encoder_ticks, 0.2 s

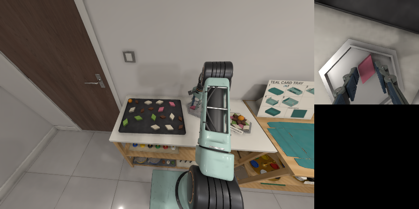R joints 8 59 -10 70 10 51 39, 634 -147 39, 0 -1 -100, 84 54 -1, 39. Torso joints 438. Base. Camera 0 140 714, 68 4 -73, 6 -100 0
2138,2720,1939,2844,2156,2634,2489,39,438,0,0,2048

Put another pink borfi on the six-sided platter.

2134,2704,1937,2849,2155,2645,2491,39,438,0,0,2048
